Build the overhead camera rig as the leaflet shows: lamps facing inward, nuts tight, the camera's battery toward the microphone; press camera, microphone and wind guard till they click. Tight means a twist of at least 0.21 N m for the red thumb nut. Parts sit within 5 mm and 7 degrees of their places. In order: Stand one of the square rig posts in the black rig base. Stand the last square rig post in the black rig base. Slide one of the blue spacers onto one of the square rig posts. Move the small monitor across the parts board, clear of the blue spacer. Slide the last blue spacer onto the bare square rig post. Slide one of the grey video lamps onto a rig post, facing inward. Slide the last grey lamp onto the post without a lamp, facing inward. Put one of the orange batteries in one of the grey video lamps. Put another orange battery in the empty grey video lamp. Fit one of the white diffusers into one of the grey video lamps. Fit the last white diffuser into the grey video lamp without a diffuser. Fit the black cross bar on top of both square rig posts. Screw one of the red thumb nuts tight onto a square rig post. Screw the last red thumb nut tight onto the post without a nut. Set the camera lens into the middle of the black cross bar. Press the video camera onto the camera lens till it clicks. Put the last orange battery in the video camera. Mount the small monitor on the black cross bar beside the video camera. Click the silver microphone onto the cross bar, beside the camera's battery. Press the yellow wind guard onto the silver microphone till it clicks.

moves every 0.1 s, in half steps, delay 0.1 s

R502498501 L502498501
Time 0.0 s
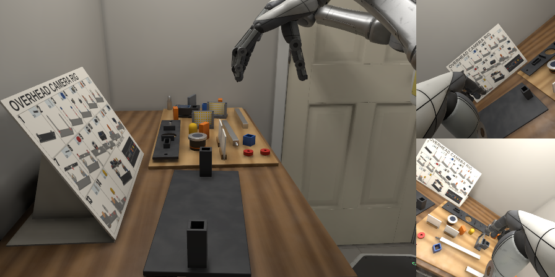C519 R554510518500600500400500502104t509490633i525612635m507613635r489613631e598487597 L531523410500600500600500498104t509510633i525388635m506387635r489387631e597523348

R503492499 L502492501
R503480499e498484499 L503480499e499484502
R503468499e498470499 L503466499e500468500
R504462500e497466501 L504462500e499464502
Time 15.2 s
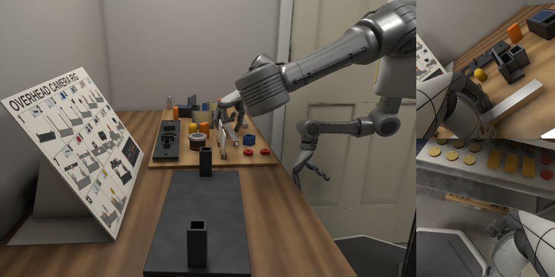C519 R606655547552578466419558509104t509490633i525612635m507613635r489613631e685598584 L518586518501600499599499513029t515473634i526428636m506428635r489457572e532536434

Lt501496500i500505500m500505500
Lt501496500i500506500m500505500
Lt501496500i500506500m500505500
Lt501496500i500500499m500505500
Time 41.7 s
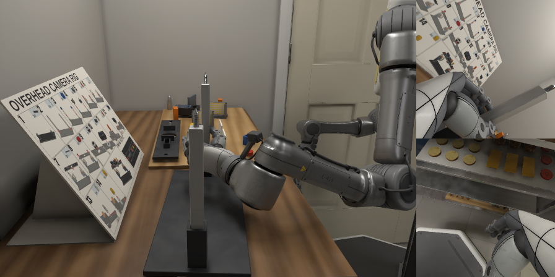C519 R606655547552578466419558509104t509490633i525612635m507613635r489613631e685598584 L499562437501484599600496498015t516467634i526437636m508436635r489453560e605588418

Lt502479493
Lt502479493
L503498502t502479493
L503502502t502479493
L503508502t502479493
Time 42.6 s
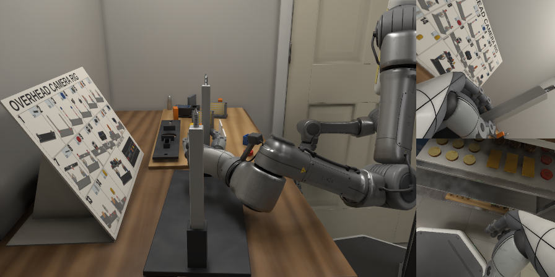C519 R606655547552578466419558509104t509490633i525612635m507613635r489613631e685598584 L499563437501484599600495498015t516467634i526436636m508435635r489453560e605588418

Lt502479493
Lt502479493
Lt502480493
Lt502481494i498511496
L503498499t501491497i499505498m499504498
Lt500500499i500499500m500500501
L504498498t500501500m500499500
hold
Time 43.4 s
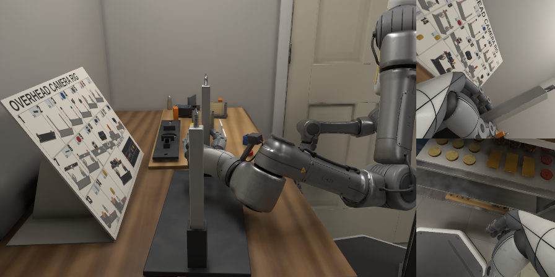C519 R606655548552578466419558509104t509490633i525612635m507613635r489613631e685598584 L499563437501484599600495498018t515469634i526435636m508434636r489453560e605588418

L504500486i500499500m500499499
L501502466t500501500i500499500m500499500
L500482456t499505500i500494500m500494500r500501501
L502448457t499508500i500489499m500490499r500502505
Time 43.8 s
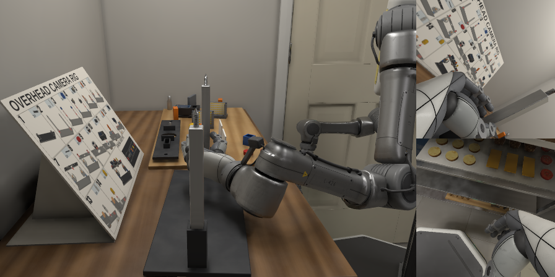C519 R606655547552578466419558509104t509490633i525612635m507613635r489613631e685598584 L499562431501484599600495498022t515470634i526433636m508431636r489453561e604586414

L502418469t498510500i500488499m499489499r500503507
L503402483500500500500t498510500i500489500m499490500r500502507
L503394495t498511500i500490500m500490500r500501505
L503390499t499506500m500493500r500500503
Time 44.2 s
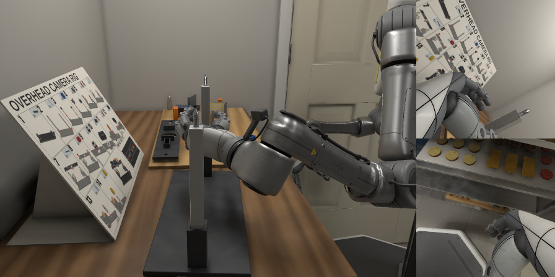C519 R606655547552578466419558509104t509490633i525612635m507613635r489613631e685598584 L499543426501484599600495498049t513483634i526418635m507418635r489456569e601580406

L504392500r500500502
L504392500502502501500t500499500
L512396507497508501500
L525404517493514500500
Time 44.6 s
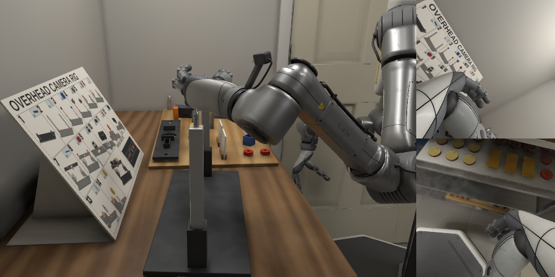C519 R606655547552578466419558509104t509490633i525612635m507613635r489613631e685598584 L500520427504485599600495496054t513485634i526414635m507414635r489456571e597572397

L538430527489522503500
L545466534486530504500
L546492536484532504500
L548506537483532506500
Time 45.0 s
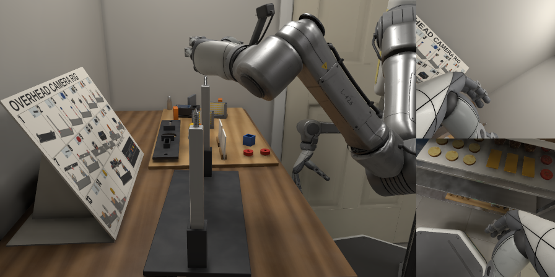C519 R606655547552578466419558509104t509490633i525612635m507613635r489613631e685598584 L509511433523496597597495477054t513484634i526414635m507414635r489456571e593564392

L550512537483534509500
L552514538483534509500
L549514538483534509500
L549514538483534509500
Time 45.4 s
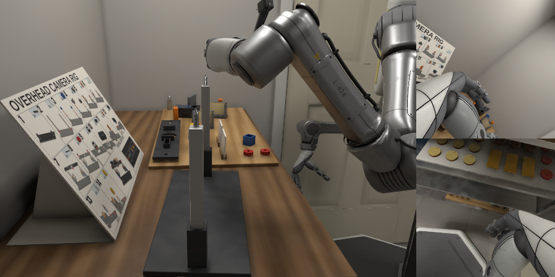C519 R606655547552578466419558509104t509490633i525612635m507613635r489613631e685598584 L520514441546509588589496454054t513484634i526414635m507414635r489456571e591562391

L551514539484534511500
L551514539486534512500e479498508
L550512541486534512500
L550514541487534513500
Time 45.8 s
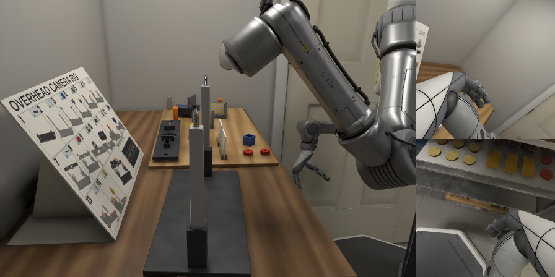C519 R606655547552578466419558509104t509490633i525612635m507613635r489613631e685598584 L532518449565523573575496434054t513484634i526414635m507414635r489456571e587561391

L553514540488534516500
L552514542488532516500
L547514542489532515500
L541516540491534516500
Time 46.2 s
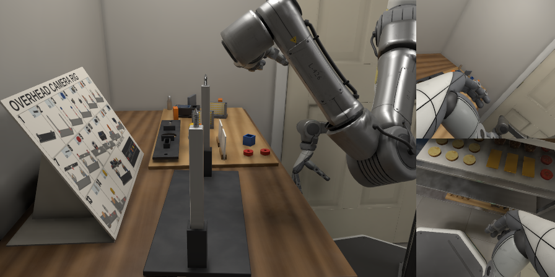C519 R606655547552578466419558509104t509490633i525612635m507613635r489613631e685598584 L543522458577536553557497418054t513484634i526414635m507414635r489456571e583560393

L531520539493534517500e474476496
L521522540493532517500e471472494
L512524539494530518500e462472501
L503528539494532518500e459468503
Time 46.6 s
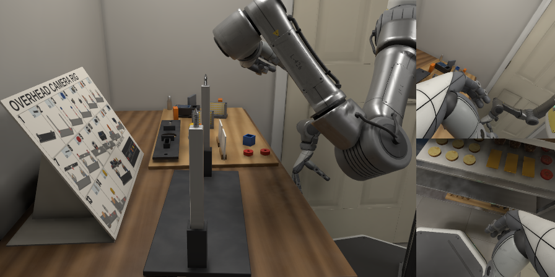C519 R606655547552578466419558509104t509490633i525612635m507613635r489613631e685598584 L547528465582549530535498406054t513484634i526414635m507414635r489456571e576555393

L495530536496532519500e456460504
L488532537496530519500e453462509
L486532536498530520500e450468517
L486532536500530521500e451470520
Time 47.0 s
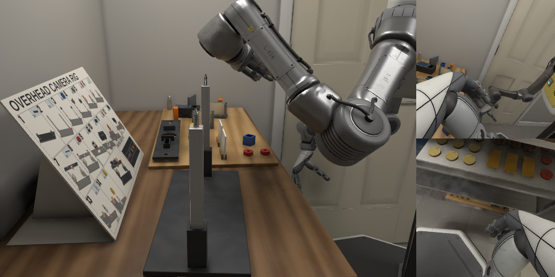C519 R606655547552578466419558509104t509490633i525612635m507613635r489613631e685598584 L545536472580560508511498401054t513484634i526414635m507414635r489456571e566547395

L488532537500530521500e452470523
L488532537501530519500e454474527
L489532535502530520500e455476529
L487532534504530521500e458480531
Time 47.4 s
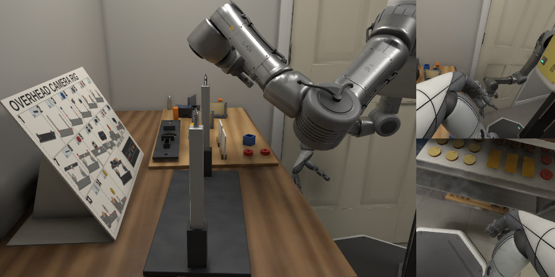C519 R606655547552578466419558509104t509490633i525612635m507613635r489613631e685598584 L540545480569572488484499401054t513484634i526414635m507414635r489456571e555540401

L489532535505530519500e459482534
L489532535506530517500e463486536
L490532533508530518500e465488535
L490532533509530519500e467490536
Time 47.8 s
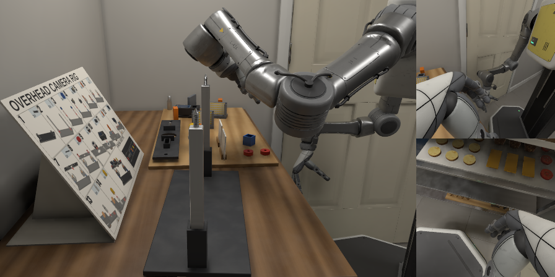C519 R606655547552578466419558509104t509490633i525612635m507613635r489613631e685598584 L536553487555581477461500408054t513484634i526414635m507414635r489456571e546537409

L488538532509530517500e470490536
L488544532509530517500e471486534
L491552527510526515500e479486525
L495560520507518511500e492508518
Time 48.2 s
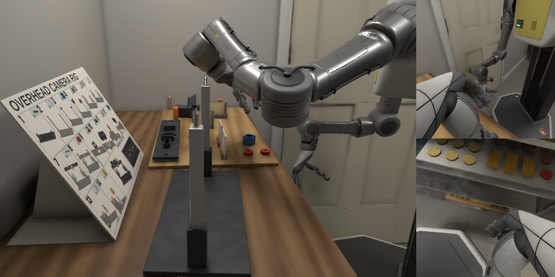C519 R606655548552578466419558509104t509490633i525612635m507613635r489613631e685598584 L533564493540587472443500418054t513484634i526414635m507414635r489456571e540534416

L498558511505510507500e501522514
L501550503e508526507
L502530501
hold
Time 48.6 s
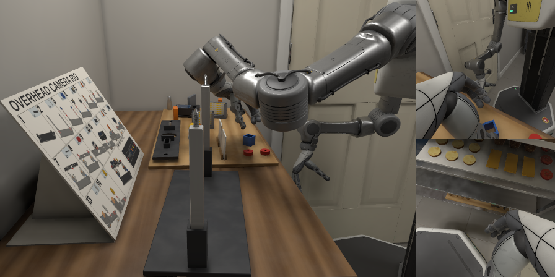C519 R606655547552578466419558509104t509490633i525612635m507613635r489613631e685598584 L532574494538588472440500420054t513484634i526414635m507414635r489456571e541539417

hold
L503500499
L503516499t501496500i499504500m500503500
L503532499t501495500i499505500m500505500
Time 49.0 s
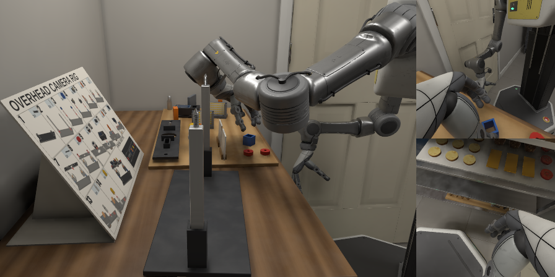C519 R606655547552578466419558509104t509490633i525612635m507613635r489613631e685598584 L532576494538588472440500420053t513484634i526415635m507414635r489456571e542540417

L502538501t501495500i500505500
L502538501t501496500i500504500m500505500
L502532501t501496500i500504500m500504500
L503522499i500504500m500504500
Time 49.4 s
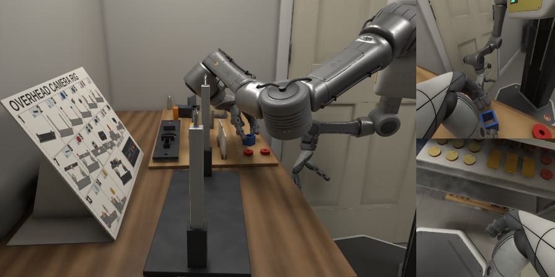C519 R606655547552578466419558509104t509490633i525612635m507613635r489613631e685598584 L532584494538588472440500420040t514478634i525421635m507421635r489456571e543544418

Lt501496500i500504500m500504500
L502500501t501496500i500504500m500504500
Li500504500m500504500
Lt501496500i500504500m500504500
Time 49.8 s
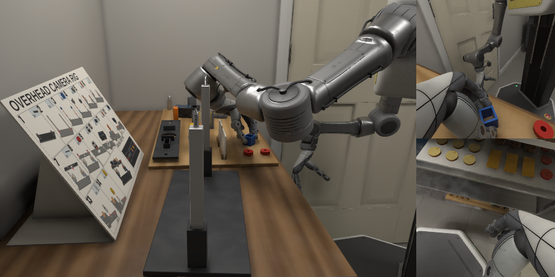C519 R606655547552578466419558509104t509490633i525612635m507613635r489613631e685598584 L532585494538588472440500420031t515473634i525426635m507426635r489456571e544544418

Li500504500m500504500
Lt501496500i500504500m500504500
Lt500501500i500499500m500502500
Lt501492498i500503499m500503499
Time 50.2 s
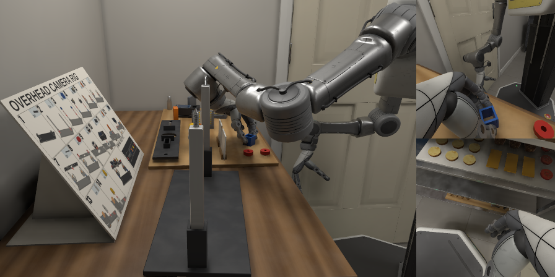C519 R606655547552578466419558509104t509490633i525612635m507613635r489613631e685598584 L532585494538588472440500420027t515472634i526429635m507429635r489456571e544544418

Lt501484496i499506498m500506497r500500497
Lt502478493i499510497m499509496
Lt502480494r500500497
Lt501480494i498511497m499510496r500500497
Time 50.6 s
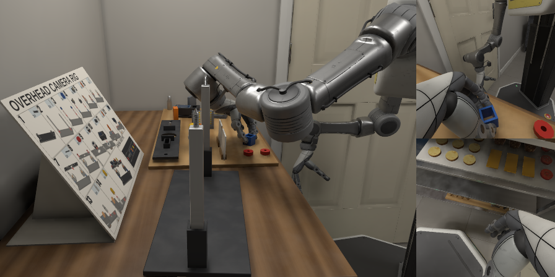C519 R606655547552578466419558509104t509490633i525612635m507613635r489613631e685598584 L532585494538588472440500420024t515469633i526429635m506429635r489456568e544544418

L503494499t501481494r500500497
L503484499t501481494r500499497
L502470501t501480494r500499497
L503450502t501480494r500499497
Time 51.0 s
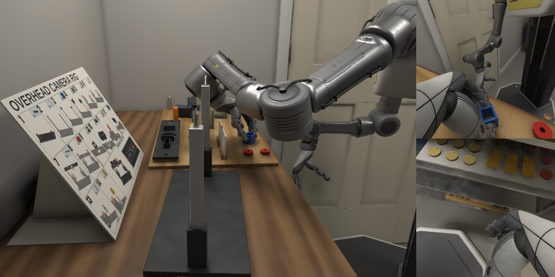C519 R606655547552578466419558509104t509490633i525612635m507613635r489613631e685598584 L532582494537588472440500420024t515470634i525430635m506430635r489456564e543543418

L504434498t501480494r500499497
L501420482500492500500t501480494
L501412463500484500500t501480494r500499498
L502422441501474498500t501480494m500509497r500499499
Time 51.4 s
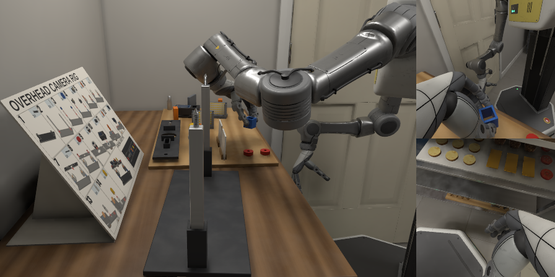C519 R606655548552578466419558509104t509490633i525612635m507613635r489613631e685598584 L532566490538589474445500416024t515470634i525430635m506430635r489454561e543533412

L501440424499466497500t501480494
L500452417499464497500t500480494
L500460417501464498500t500480494
L500464417501464498500t500480494
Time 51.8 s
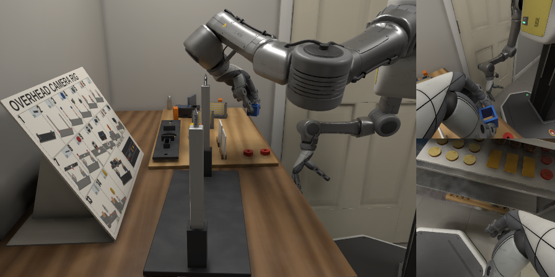C519 R606655547552578466419558509104t509490633i525612635m507613635r489613631e685598584 L532555473544589486469501405024t515470634i525430635m506430635r489454560e555518392

L502464418499464497500t500480494
L504464419498464499500t500481494e578444439
Re497500501 L503464420498464499500t500481494e579484449
L503464420499466497500t500480494i499510497
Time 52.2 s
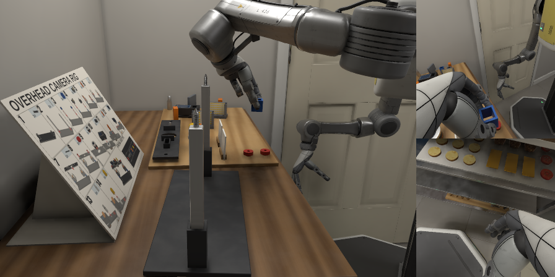C519 R606655548552578466419558509104t509490633i525612635m507613635r489613631e685599584 L532547456546589500497501400024t515470634i525430635m506430635r489454560e573507378

L500464417498466499500t500480494
L503468416498466499500t500481494
L502466418498464499500t500481494
L497466417498464499500t500481494
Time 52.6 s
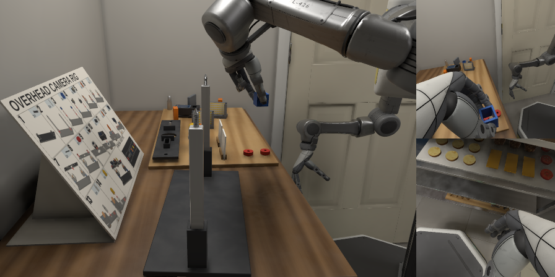C519 R606655547552578466419558509104t509490633i525612635m507613635r489613631e685598584 L532539438545589513524502403024t515470634i525430635m507430635r489454560e589514371

L493468417499466497500t499481494e549510484
L486472417499466497500t499481494e539504488
L480472416498464499500t499481494e533504491
L475474416500464500500t499481494e525500494
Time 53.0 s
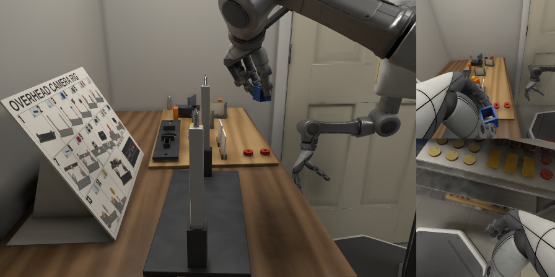C519 R606655547552578466419558509104t509490633i525612635m507613635r489613631e685598584 L528533420540588525550502413024t515470634i525430635m507430635r489454560e599516368

L471476416500464500500t499481494e515492495
L466478415498464499500t499481494
L464478416498464499500t499481494
L464478416500464500500t499481494
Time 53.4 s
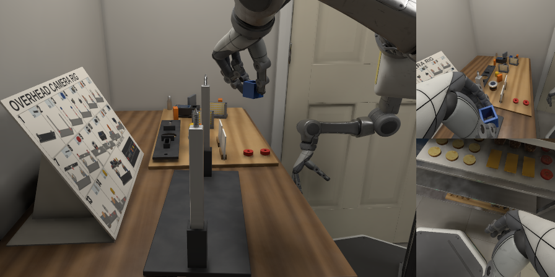C519 R606655547552578466419558509104t509490633i525612635m507613635r489613631e685598584 L520527402532588535571502430024t515470634i525430635m507430635r489454560e601514367

L464478416500464500500t499481494
L464480416498464499500t499481494e496478500
L464480416497464501500t499481494
L464478416499464502500t499481494
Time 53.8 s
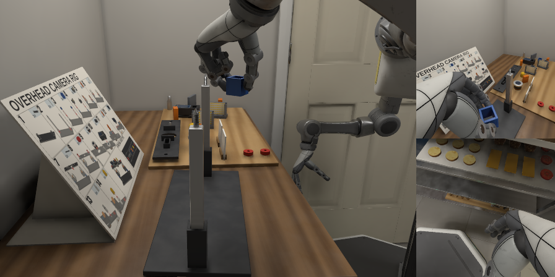C519 R606655547552578466419558509104t509490633i525612635m507613635r489613631e685598584 L511522384522588542587502452024t515470634i525430635m507430635r489454560e600509367

L464478416499462502500t499481494
L464480416497462501500t498481494
L466482420497464501500t498481494e484472504
L470486429500468500500t498481494e478472506
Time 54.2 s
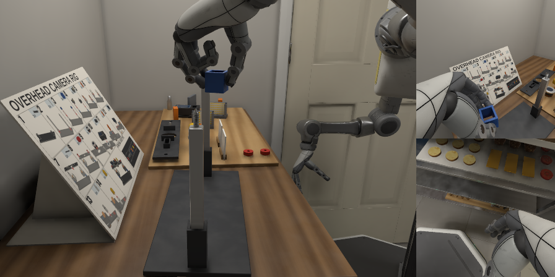C519 R606655547552578466419558509104t509490633i525612635m507613635r489613631e685598584 L502518366509588547597502477024t515470634i525430635m507430635r489454560e596504368

L476496442500472500500t498481494e484480504
L485512459497480501500t498481494e492498502
L493522477497490501500t498481494
L499518490t498481494
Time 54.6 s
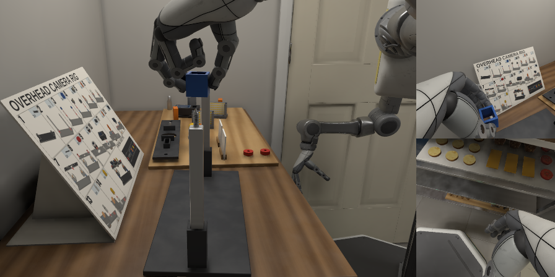C519 R606655547552578466419558509104t509490633i525612635m507613635r489613631e685598584 L497519357502588547600502491024t515470634i525430635m507430635r489454560e594502369

L502506497500498500500t498481494
L504500500499498502500t498481494
Lt498481494
Lt498481494
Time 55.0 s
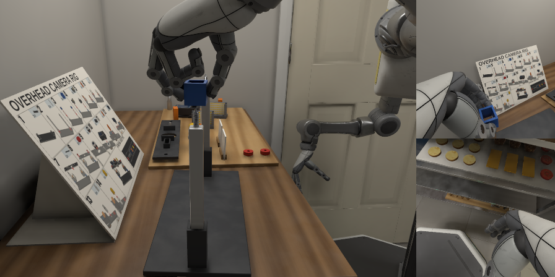C519 R606655547552578466419558509104t509490633i525612635m507613635r489613631e685598584 L497520356501588547600503492024t515470634i525430635m507430635r489454560e594503369

L502500501t498481494
L502516501500496500500t497481494
L503532502500492500500t497481494
L504532500500492500500t497481494
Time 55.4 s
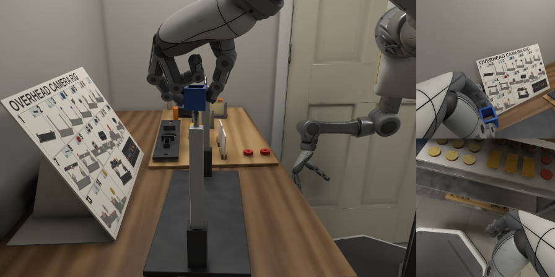C519 R606655547552578466419558509104t509490633i525612635m507613635r489613631e685598584 L497525356500588547600502496024t515470634i525430635m507430635r489454560e596506368

L504522500t497481494
L503510502500498500500t497481494
L503502502t497481494
Lt497481494
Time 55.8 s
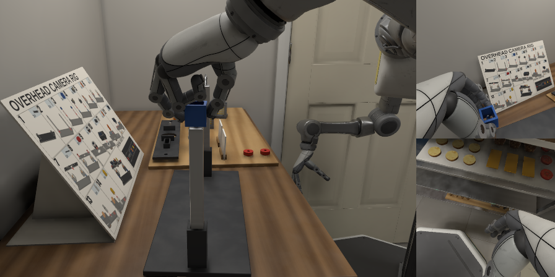C519 R606655547552578466419558509104t509490633i525612635m507613635r489613631e685598584 L497528356499588547600502497024t515470634i525430635m507430635r489454560e598508368

Lt497481494
Lt497481494i499510497
L503498499t497481494
L503500499t497481494
L502504501t497481494
L503508502t497481494m500510496
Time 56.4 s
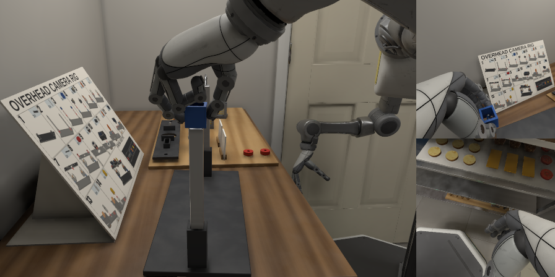C519 R606655547552578466419558509104t509490633i525612635m507613635r489613631e685598584 L497528356499588547600502497024t515470634i525430635m507430635r489454560e598508368

L503508502t496481494
L504506500t496481494
L503504499t496481494
Lt496481494
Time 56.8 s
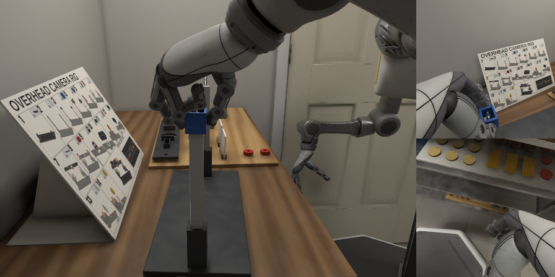C519 R606655547552578466419558509104t509490633i525612635m507613635r489613631e685598584 L497530356499588547600502497024t515470634i526430635m507430635r489454560e598509368

Lt496481494
L503496502t496481494
L503498502t502480494
L503512502502500501500t502480494m499509497
L504528500t502480494
L504544500t502480494
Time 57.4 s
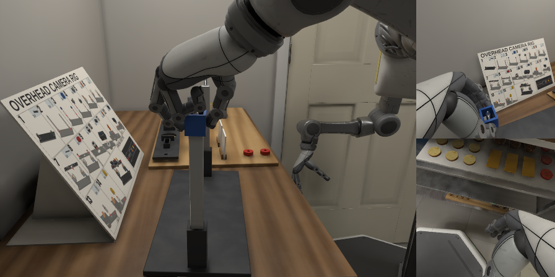C519 R606655548552578466419558509104t509490633i525612635m507613635r489613631e685598584 L497533356499588548600503497024t515470634i526430635m507430635r489454560e598511368

L503556502t502480494
L503570502t502480494
L502578501t502480494
L502578501t502480494
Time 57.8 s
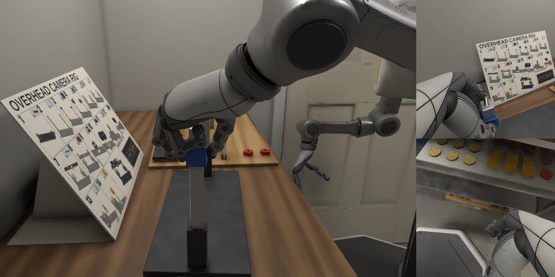C519 R606655547552578466419558509104t509490633i525612635m507613635r489613631e685598584 L497547356499588548600502497024t515470634i526430635m507430635r489454560e599519369

L502574501t502480494
L503564502t502480494
L503552502t502480494
L503538499t502480494
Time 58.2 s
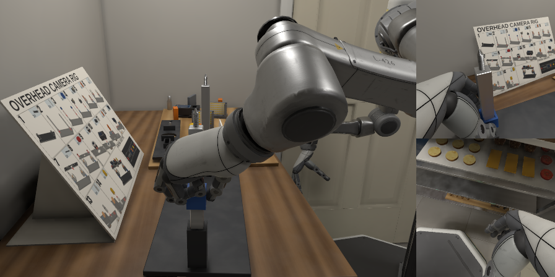C519 R606655547552578466419558509104t509490633i525612635m507613635r489613631e685598584 L497563356499588548600503497024t515470634i525430635m507430635r489454560e599527370

L503524499t502480494
L503510502501500498500t502480494
L503502502t502480494
Lt502480494
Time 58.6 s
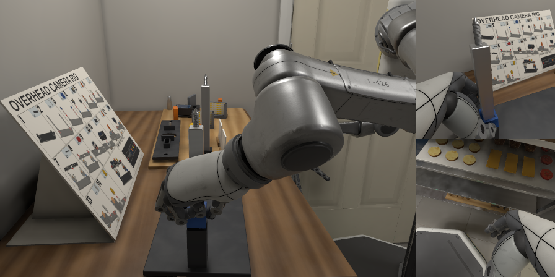C519 R606655547552578466419558509104t509490633i525612635m507613635r489613631e685598584 L497568356500588548600502497024t515470634i525430635m507430635r489454560e599529371

Lt502480494
Lt502480494
L503502502t502480494
L503506502t502480494
L502508501t502480494
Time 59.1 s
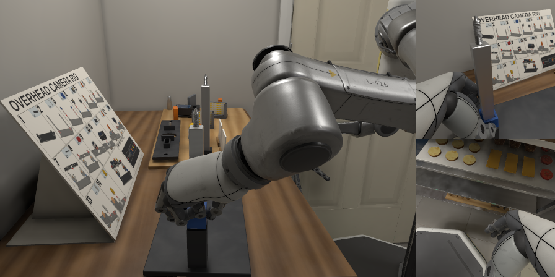C519 R606655547552578466419558509104t509490633i525612635m507613635r489613631e685598584 L497569356500588548600502497024t515470634i525430635m507430635r489454560e599529371

L502510501t502480494
L502498501t502480494
Lt502480494
Lt502480494
